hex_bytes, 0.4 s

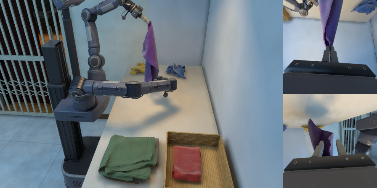R 74 841 1558, -53 31 79, -83 0 -56, 39. L 38 420 1636, 76 65 -10, 14 0 99, 3. Base. Camera 973, -1 52 85, 100 1 0

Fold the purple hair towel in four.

8017E89907FA7FE807ACC800800800800800800FB0800800800
